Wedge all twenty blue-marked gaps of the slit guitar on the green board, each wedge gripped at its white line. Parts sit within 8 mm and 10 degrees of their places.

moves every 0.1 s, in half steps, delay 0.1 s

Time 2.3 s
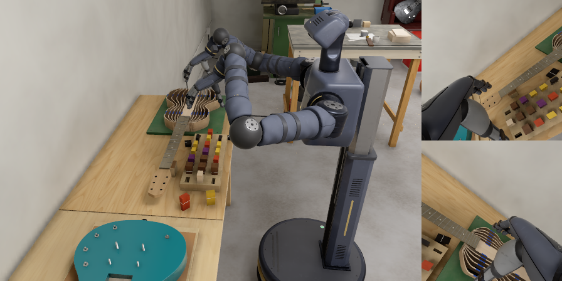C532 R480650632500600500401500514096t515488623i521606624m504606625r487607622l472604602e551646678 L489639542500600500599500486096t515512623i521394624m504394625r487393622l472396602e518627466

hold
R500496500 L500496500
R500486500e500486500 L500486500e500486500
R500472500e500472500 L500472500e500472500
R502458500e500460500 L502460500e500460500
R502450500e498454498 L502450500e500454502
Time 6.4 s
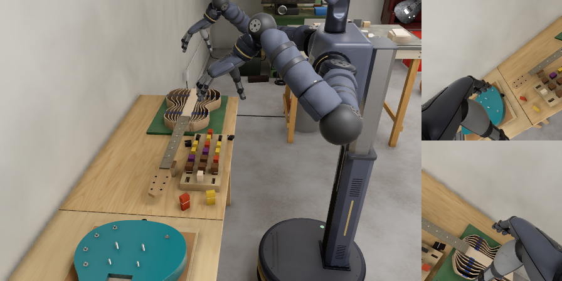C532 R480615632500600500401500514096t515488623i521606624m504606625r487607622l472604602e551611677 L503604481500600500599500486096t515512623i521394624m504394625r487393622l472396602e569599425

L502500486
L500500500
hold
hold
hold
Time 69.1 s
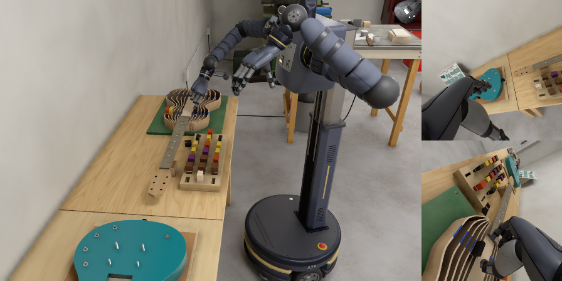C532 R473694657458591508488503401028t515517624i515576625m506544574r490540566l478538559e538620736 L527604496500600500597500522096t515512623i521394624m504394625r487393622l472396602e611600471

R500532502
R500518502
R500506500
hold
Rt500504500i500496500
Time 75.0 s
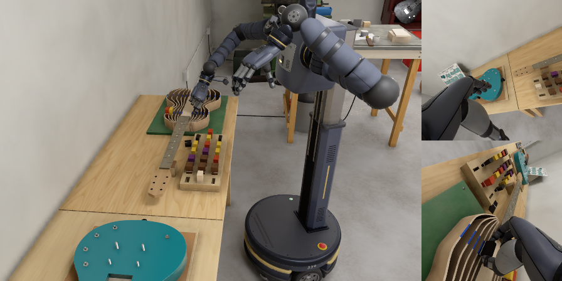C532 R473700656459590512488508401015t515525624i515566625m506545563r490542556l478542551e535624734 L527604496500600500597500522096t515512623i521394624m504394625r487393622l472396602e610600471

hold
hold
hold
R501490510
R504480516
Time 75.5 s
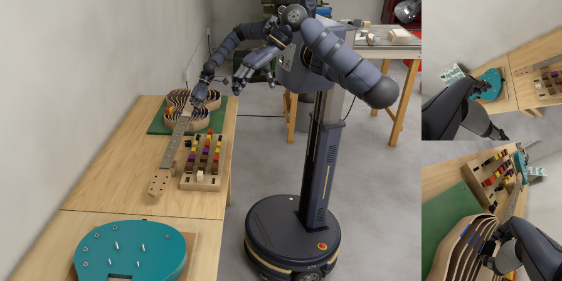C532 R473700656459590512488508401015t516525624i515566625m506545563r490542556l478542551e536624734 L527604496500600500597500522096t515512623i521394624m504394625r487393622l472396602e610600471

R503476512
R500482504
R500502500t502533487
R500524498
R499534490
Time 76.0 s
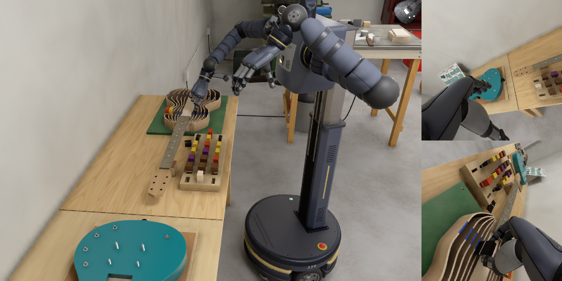C532 R473697658459590512488508401015t516525624i515566625m506545563r490542556l478542551e537621735 L527604496500600500597500522096t515512623i521394624m504394625r487393622l472396602e610600471

R498528482
R498514486t503532488
R499506494
hold
hold
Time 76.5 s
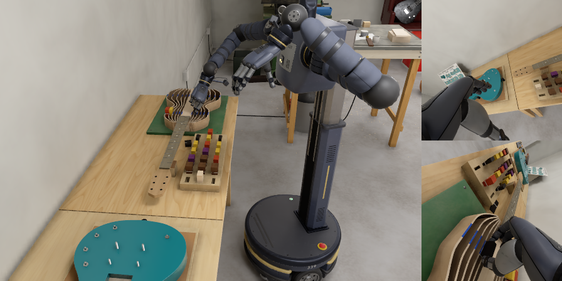C532 R473701656459590512488508401015t515524624i515565625m506545563r490542556l478542551e535624733 L527604496500600500597500522096t515512623i521394624m504394625r487393622l472396602e610600471

R500498500i506471488
R500492502
R500492502
hold
hold
R500498500t502525492i504476492
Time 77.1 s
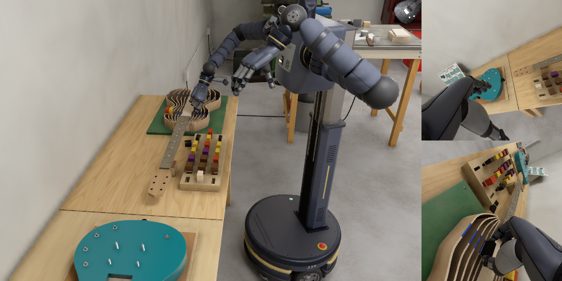C532 R473701656459591512488508401015t515525624i515566625m506545563r490542556l478542551e536624734 L527604496500600500597500522096t515512623i521394624m504394625r487393622l472396602e610600471

R500500500t501509498i502492498
Rt500499500i500501500
R500494500t500498500i500502500
R500470500t500497500i500502500
R502444496t500496500i500503500
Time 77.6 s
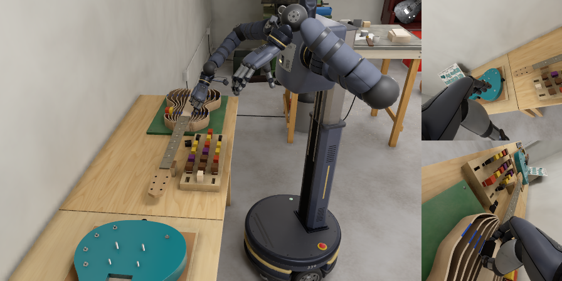C532 R473701656459590512488508401017t515524624i515568626m506545563r490542556l478542551e536624734 L527604496500600500597500522096t515512623i521394624m504394625r487393622l472396602e610600471

R510430479t500492500i500508500m500499505r500500503l501498502
R518434460t500499500i500503499m500499506r500499504l500499503
R527462433498500500500m500500506r500498507l501498506
R533492414496500500500t500504500i500498500m500500506r500500504
R538510405494500501500i500499500m500500506r500500504l500500503
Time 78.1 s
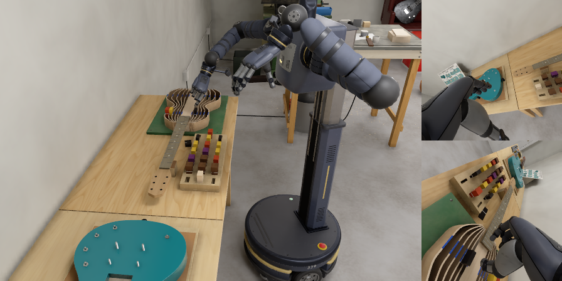C532 R476686648459590512488507401024t515519624i515573625m506544568r490541560l478540554e534622734 L527604496500600500597500522096t515512623i521394624m504394625r487393622l472396602e610600471

R538512405494500501500m500500502r500500502l500500502
R538512405496500500500i500499500m500500502r500500502l500500502
R538514405496500500500r500500502
R538522407494500501500r500499501
R535530414m500500501r500499501e477562436
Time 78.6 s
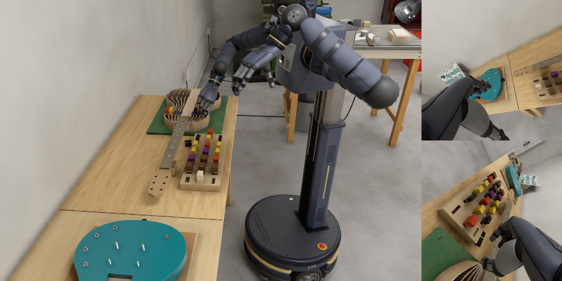C532 R485689625458591508488504401021t515522624i515572625m506544573r490541565l479540559e525639720 L527604496500600500597500522096t515512623i521394624m504394625r487393622l472396602e610600471

R525542439496498500500
R514546466
R507534487
R502512498
hold
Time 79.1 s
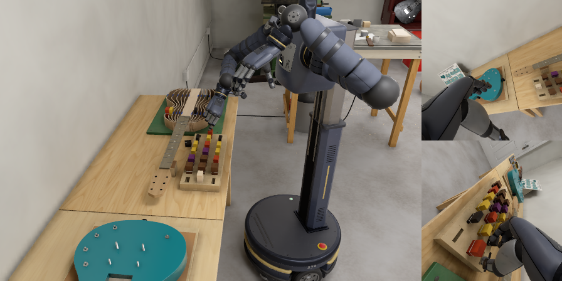C532 R492699608458591505488500401021t515522624i515572625m506543574r490540566l479540559e523651709 L527604496500600500597500522096t515512623i521394624m504394625r487393622l472396602e610600471

hold
R500514500
R500530500500502502500
R502536500
R502530502
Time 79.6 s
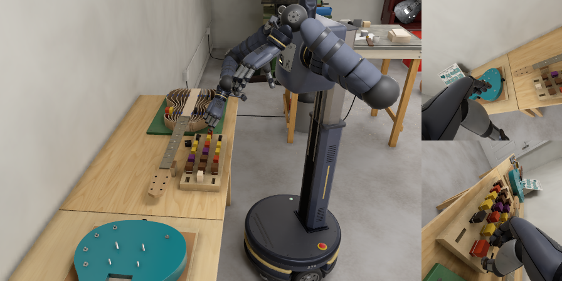C532 R492702608458590505488500401021t515522624i515572625m506543574r490540566l479540559e524652709 L527604496500600500597500522096t515512623i521394624m504394625r487393622l472396602e610600471

R500518502
hold
hold
Rt500504500i500496500
Rt500511500i500489500
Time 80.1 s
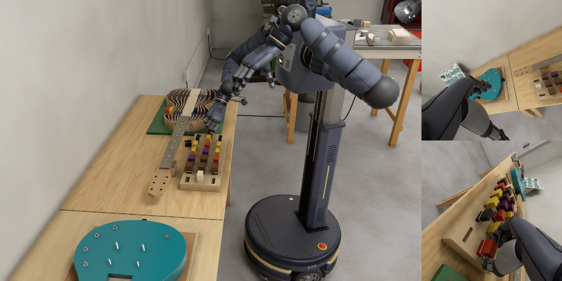C532 R492706608457590505488500401021t515522624i515572625m506543574r490540566l479540559e525654708 L527604496500600500597500522096t515512623i521394624m504394625r487393622l472396602e610600471

Rt500504499i500495499
Rt500509498i501491498m500500497r500500498l500500498
Rt501514496i502485495r500500497
Ri502486496m500500497l501500497
Rt501516496i502485496m500500497r500500497
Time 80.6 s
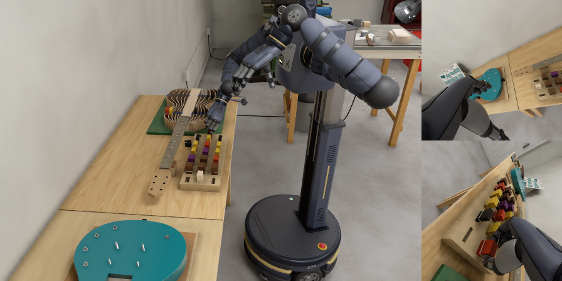C532 R492706608457590505488500401015t515526624i515568625m506543571r490540564l478540557e525654708 L527604496500600500597500522096t515512623i521394624m504394625r487393622l472396602e610600471

Rt502516496m500500497r500500497l501501498
R500494500m500500497l500500498
R500468500m500500497r500500497l500500498
R500436500
R498412504m500500497r500501497l500501498
R494404515
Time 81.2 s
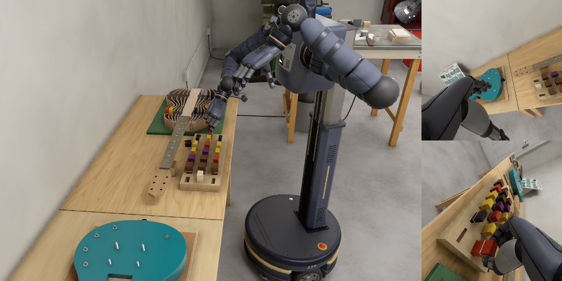C532 R492699608457590505488500401014t515526624i515568625m507544567r490540559l479540554e523652709 L527604496500600500597500522096t515512623i521394624m504394625r487393622l472396602e610600471

R483422544
R472448578t501515496m500501498r499501498l500501498
R467474596
R465488603
R463496603m500501499r500502499
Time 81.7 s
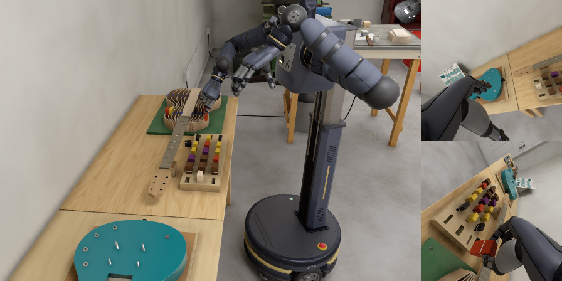C532 R487682623457590505488500401015t515526624i515568625m507544563r490542556l478542551e525636722 L527604496500600500597500522096t515512623i521394624m504394625r487393622l472396602e610600471

R463500601
R463500601
R463498603
R463498603
R463500603500500498500
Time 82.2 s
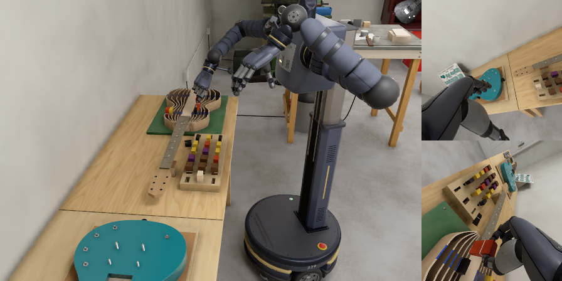C532 R477681650457590505488500401015t515526624i515568625m507545563r490543556l478542551e539618737 L527604496500600500597500522096t515512623i521394624m504394625r487393622l472396602e611600471

R463500603
R465498601
R465498601
R465498603
R463498603
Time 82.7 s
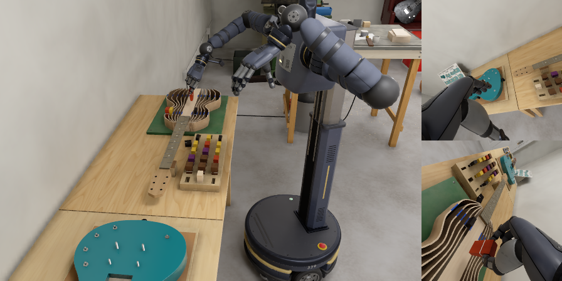C532 R467681677458591505488500401015t515526624i515568625m507545563r490543556l478542551e548608741 L527604496500600500597500522096t515512623i521394624m504394625r487393622l472396602e611600471

R463498601
R465500601
R467502598
R473512580
R478522559
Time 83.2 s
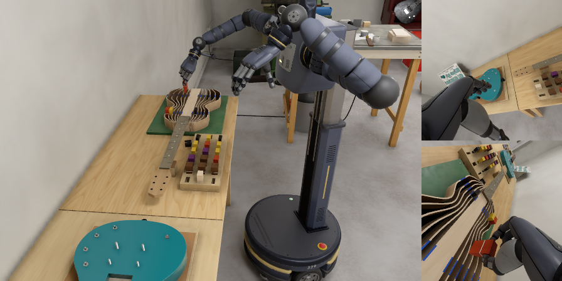C532 R457681704458591505488500401015t515526624i515568625m507545563r490543556l478542551e548607742 L527604496500600500597500522096t515512623i521394624m504394625r487393622l472396602e611600471

R487518532
hold
hold
hold
hold
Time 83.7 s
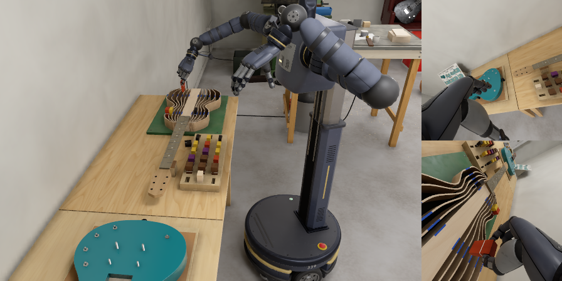C532 R454684712458591505488500401015t515526624i515568625m507545563r490543556l478542551e546609741 L527604496500600500597500522096t515512623i521394624m504394625r487393622l472396602e610600471

hold
R502522500502500504500t500520494i503481494
R504542500505498506500i504480494
R504552500t501521494i504479494
R500550502
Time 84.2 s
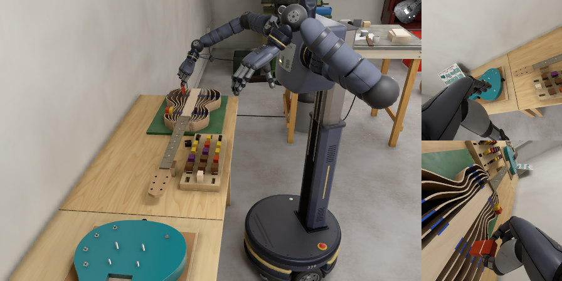C532 R454688712456590506488501401015t514526624i515568625m507545563r490543556l478542551e546610741 L527604496500600500597500522096t515512623i521394624m504394625r487393622l472396602e610600471

R500544504
R501536506
R501532508
R503530506e489510495
R502518504t504521494
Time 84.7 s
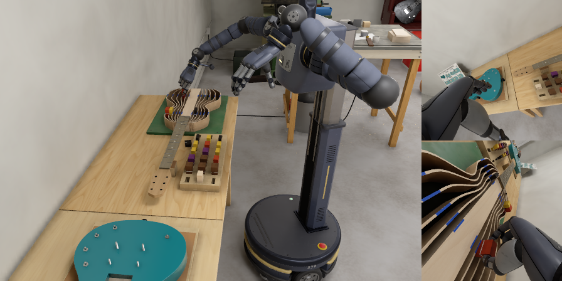C532 R454700714456590506489502401015t514526624i517567626m507545563r490543556l478542551e543616739 L527604496500600500597500522096t515512623i521394624m504394625r487393622l472396602e610600471

R500506500
hold
hold
R500498500
R500494500
R500492500
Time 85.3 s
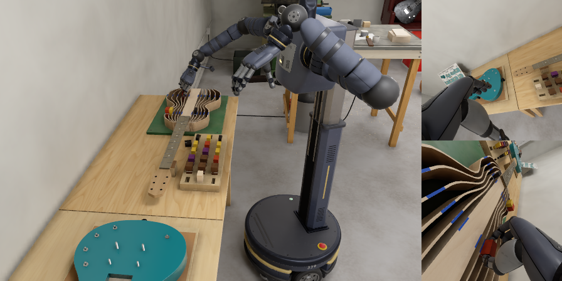C532 R454702714456589507488502401015t514526624i516567626m507545563r490543556l478542551e542616739 L527604496500600500597500522096t515512623i521394624m504394625r487393622l472396602e610600471

hold
hold
R500498500t502516496i501484495
R500494500t500505499i500494499
R500466500t500499500i500501500
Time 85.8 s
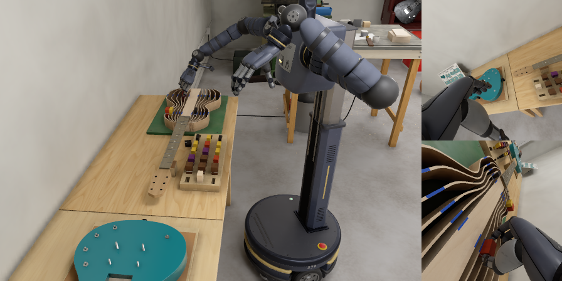C532 R454701714456590507489502401015t516527624i517568626m507545563r490543556l478542551e542616739 L527604496500600500597500522096t515512623i521394624m504394625r487393622l472396602e610601471

R502436496t500498500i501502500
R511422477t500497500i501503500
R522432449t500492500i500508500m500499504r500499502l500499501
R532458422t499493500i498507500m500499506r500498506l501498505
R537488403r500498504l500499504
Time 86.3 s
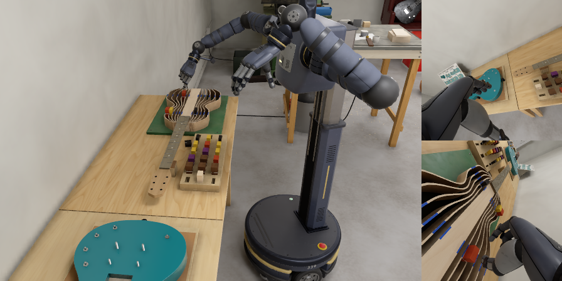C532 R457687709456589507489502401021t516523624i517572626m507545563r490543556l478542551e548608741 L527604496500600500597500522096t515512623i521394624m504394625r487393622l472396602e610600471

R541504397m500500506r500497505l500499503
R541506395m500500505r500498504l500500502
R541506395498500498500m500499505
R541506395t500504500i500495499r500501504l501499504
R541506395t500506500i500494499r500501502
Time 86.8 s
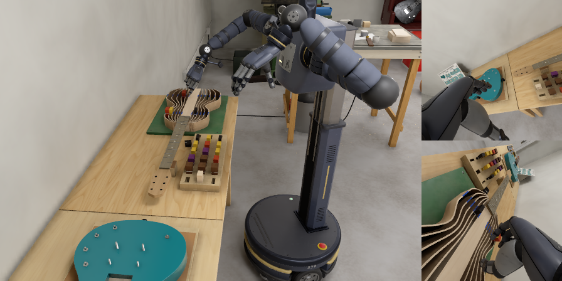C532 R467686682456590507489502401027t515518624i515577626m507544573r490539563l478540556e548607742 L527604496500600500597500522096t515512623i521394624m504394625r487393622l472396602e610600471

R541506395t500503500i500496500r500501502
R541506397t500505499i500495499
R541506397t501512498i502487498m500500497r500500497l500501498e461544478
R541506395498502498500t500499500i500501500m500500501r499500500l500500501
R541504395r500500501l500500501
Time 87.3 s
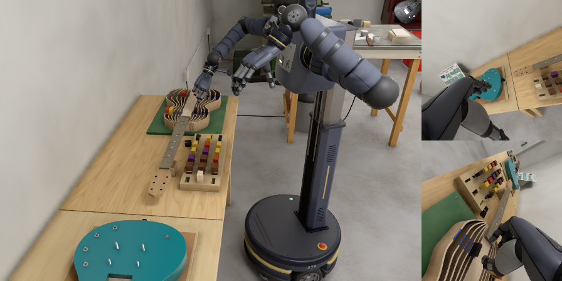C532 R479688654457590506489502401014t515526623i516567624m507543573r490540566l479539559e541617738 L527604496500600500597500522096t515512623i521394624m504394625r487393622l472396602e610600471

R541506397r500500502
R541504397
R541504397
R541504395
R541506395e454576415
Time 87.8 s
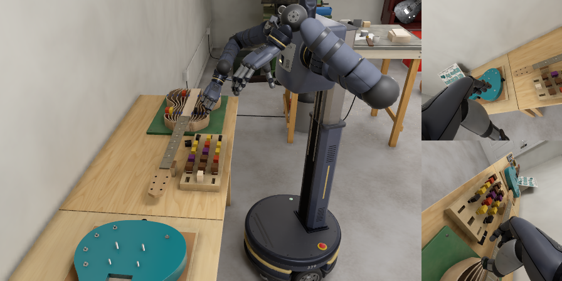C532 R490689626457590506488501401021t515522624i515572625m507543575r490540566l479539560e529637725 L527604496500600500597500522096t515512623i521394624m504394625r487393622l472396602e610600471

R541508397
R541512397
R539520403498500498500
R530536428
R519546456
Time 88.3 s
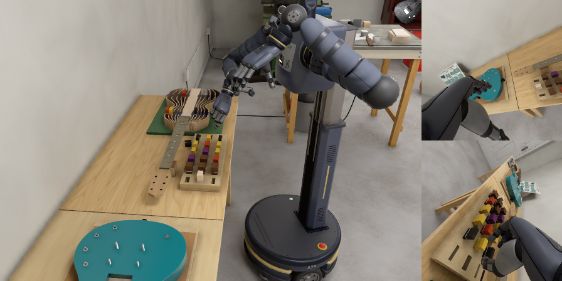C532 R500692599458590506488500401021t515522624i515572625m507543575r490540566l479539560e520656700 L527604496500600500597500522096t515512623i521394624m504394625r487393622l472396602e610600471

R508532481
hold
R500502502
hold
R500502500
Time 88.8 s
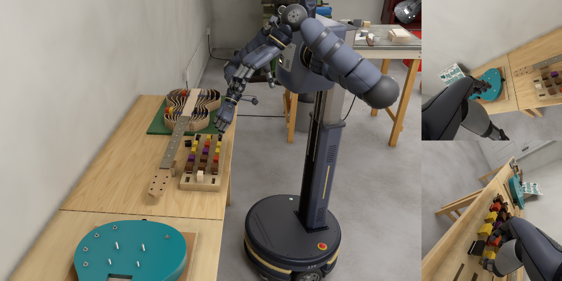C532 R503699593458591505488500401021t515522624i515572625m507543575r490540566l479539560e522661694 L527604496500600500597500522096t515512623i521394624m504394625r487393622l472396602e610600471

R500514500
R500530500502500500500
R500536500
R500530500
R500518500
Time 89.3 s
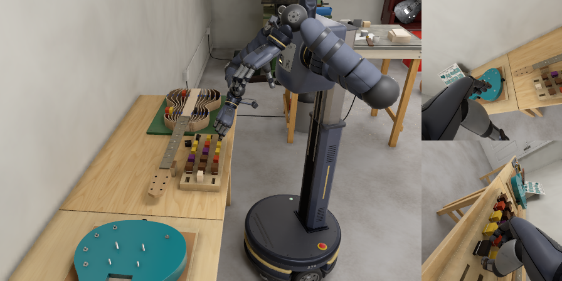C532 R503704593458591506488501401021t515522624i515572625m507543575r490540566l479539560e523663694 L527604496500600500597500522096t515512623i521394624m504394625r487393622l472396602e610600471

hold
hold
Rt500504500i500497500
Rt500511500i500489500
Rt500504500i500496500m500500499r500500499l500500499
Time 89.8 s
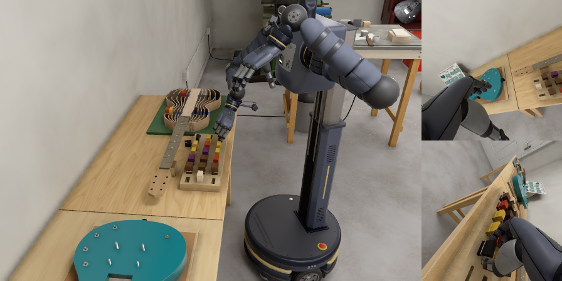C532 R503706593458591506488501401020t515522624i515572625m507543575r490540566l479539560e524663694 L527604496500600500597500522096t515512623i521394624m504394625r487393622l472396602e610600471

Rt501509498i501492498m500500497r500500497l500500498
Rt501514496i502487496l501500497
Rt501515496m500500497r500500497l501501497
Rt501516496i502485496m500500497r500500497
Rm500500497r500500497l501501498
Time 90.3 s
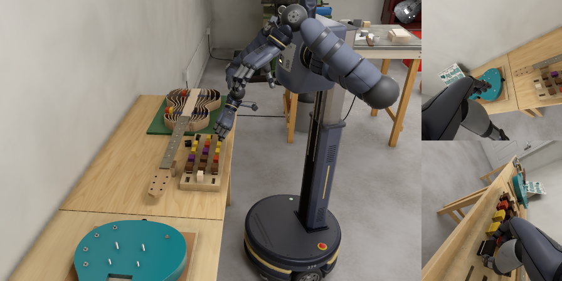C532 R503706593458591506488501401014t515527624i515568625m507543571r490540563l479540557e524663694 L527604496500600500597500522096t515512623i521394624m504394625r487393622l472396602e610600471

R500496500m500500497r500500497l500500498
R500468500m500500497r500500497l500500498
R500436502
R496412504m500500497r500501497l500501498
R493406513e464464502
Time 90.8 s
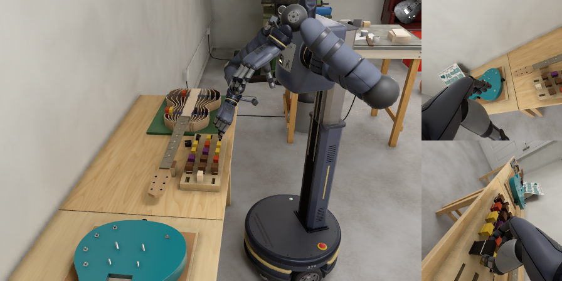C532 R503697593458591506488501401014t515527624i515568625m507543567r490540559l479540554e522662694 L527604496500600500597500522096t515512623i521394624m504394625r487393622l472396602e610600471

R480422540m500500497l500501498e474452535
R466446570500500500500e494444571
R456472589m500501498r500501499l500501499e514438593
R454486596
R454496596
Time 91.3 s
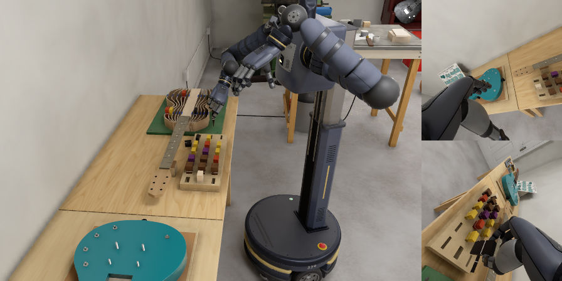C532 R495682609458590506488501401014t515527624i515568625m507544563r490541557l478542551e519649706 L527604496500600500597500522096t515512623i521394624m504394625r487393622l472396602e611600471

R454498596t502515496m500501500r499501499
R452498596
R452498596
R452498596
R453498598
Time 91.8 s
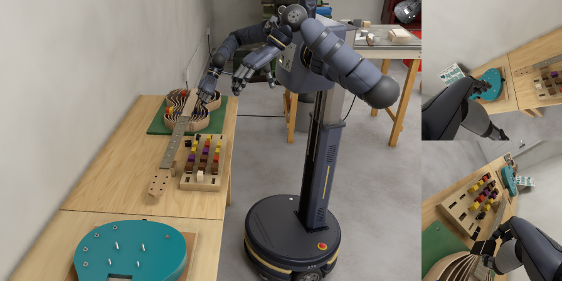C532 R482681634458590506488501401015t515527624i515568625m507545563r490542556l478542551e530630728 L527604496500600500597500522096t515512623i521394624m504394625r487393622l472396602e611600471

R452498596
R454502592
R462512577
R472522555
R485518530
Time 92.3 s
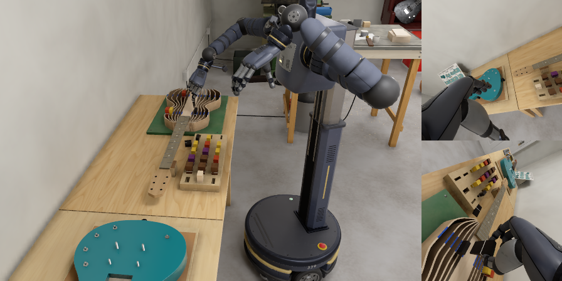C532 R471682656458590506488500401015t515527624i515568625m507545563r490542556l478542551e540617737 L527604496500600500597500522096t515512623i521394624m504394625r487393622l472396602e611600471

hold
hold
hold
hold
hold
hold
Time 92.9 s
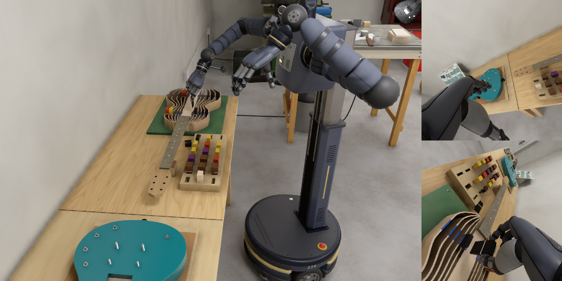C532 R470684660458591506488501401015t515527624i515568625m507545563r490542556l478542551e540616738 L527604496500600500597500522096t515512623i521394624m504394625r487393622l472396602e611600471

R502500498
hold
hold
hold
R500520500502498498500
R500542500
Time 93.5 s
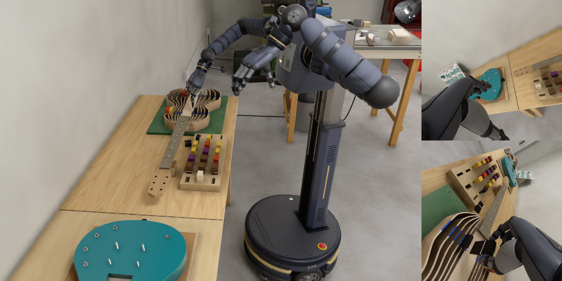C532 R470684659458590506488501401015t515527624i515568625m507545563r490542556l478542551e540616738 L527604496500600500597500522096t515512623i521394624m504394625r487393622l472396602e611600471

R500554498502498498500
R500552500
R500532500
hold
R500500500
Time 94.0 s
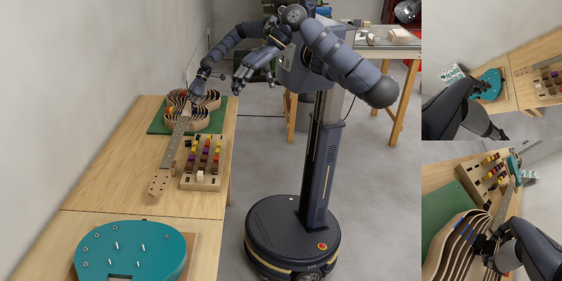C532 R470696659459591506489502401015t515527624i515568625m507545563r490542556l478542551e538621736 L527604496500600500597500522096t515512623i521394624m504394625r487393622l472396602e611600471

hold
hold
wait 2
R498498502
hold
hold
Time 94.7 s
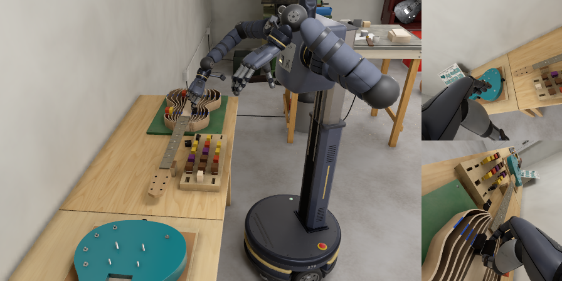C532 R469695659459591506489502401015t515527624i515568625m507545563r490542556l478542551e538621736 L527604496500600500597500522096t515512623i521394624m504394625r487393622l472396602e611600471

hold
R500502500t502523492i503477492r500501500
R500504500t503530488i505470488
R502514500t503531488i505469488
R502526498
R499530488
R498526480
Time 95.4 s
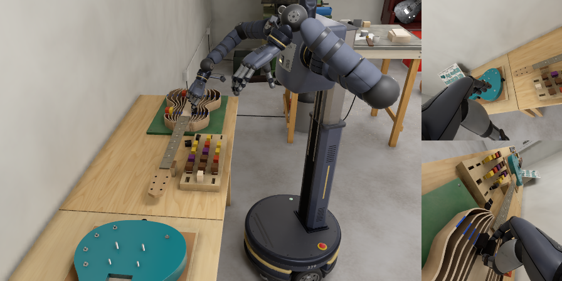C532 R469698659459591506489502401014t515528624i515568625m507545563r490543556l478542551e538623735 L527604496500600500597500522096t515512623i521394624m504394625r487393622l472396602e611600471

R498514486
hold
hold
hold
R500498500
R500492502
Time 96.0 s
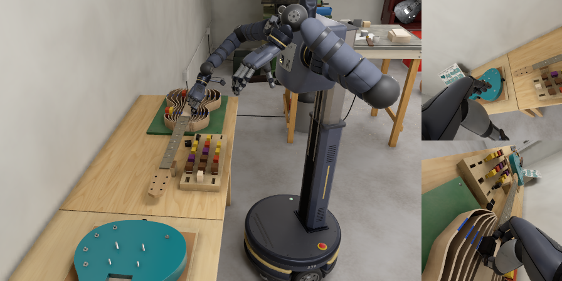C532 R469701657459591507489502401014t515527624i515567625m507545563r490543556l478542551e536626734 L527604496500600500597500522096t515512623i521394624m504394625r487393622l472396602e611600471

hold
hold
hold
R500498500t501524492i503476492
R500500500t500508498i501492498
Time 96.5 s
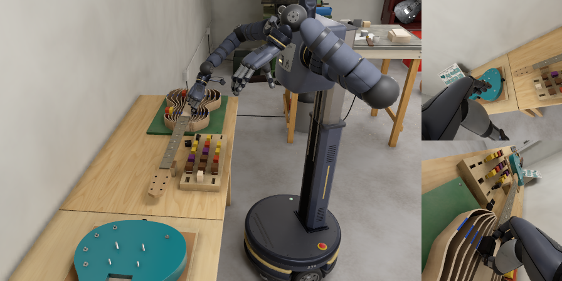C532 R469701657459591506489502401014t516527624i516568625m507545563r490543556l478542551e537625734 L527604496500600500597500522096t515512623i521394624m504394625r487393622l472396602e611600471

R500500500t500499500i500501500
R498494500t500498500i500502500
R498468500t500497500i500503500
R502440496t500496500i500504500
R509428477t500491500i500507500m500499505r500498503l501498503
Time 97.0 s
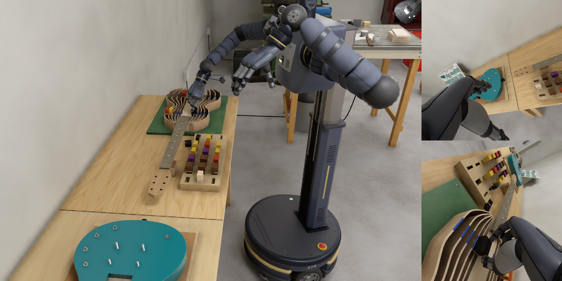C532 R469698657459591506489502401018t516524624i515571625m507545563r490543556l478542551e537624734 L527604496500600500597500522096t515512623i521394624m504394625r487393622l472396602e611600471

R517434454t500493500i500505500m500500506r500497504l500499503
R526462427t500496500m500500506r500499505l501498505
R530490408t500504500i500496500m499499507r500499508l501499506e460538468
R533508398498502500500t500510499i500492499r500500505
R533510398t500504500i500497500r500500504
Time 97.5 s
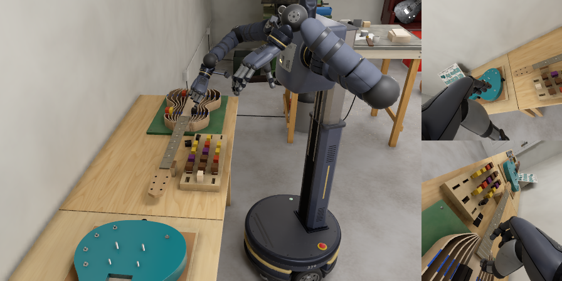C532 R475686640459591506489502401025t516519624i515575625m506544572r490540564l479539558e533626731 L527604496500600500597500522096t515512623i521394624m504394625r487393622l472396602e611600471

R535512397t500507499i501493499m500500501r500500501
R535510399t501515497i502484496m500500498r500500498l500500498
R537510399498500502500t499498500i499501500m500500501r500500501l500499500
R535512399i499506501r500500501l500500501
R533518400t499490502
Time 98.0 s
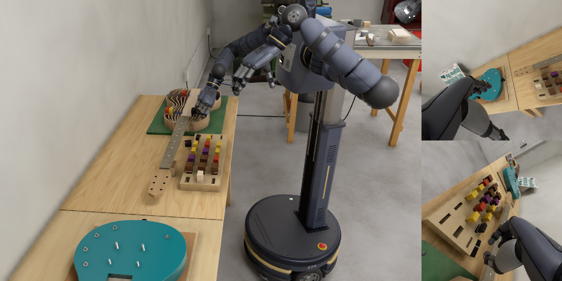C532 R484689613458591505488501401010t515529623i516565624m506543573r490540565l479539559e522644714 L527604496500600500597500522096t515512623i521394624m504394625r487393622l472396602e610600471

R530526406
R524540431
R516546460
R508532485
R502512498
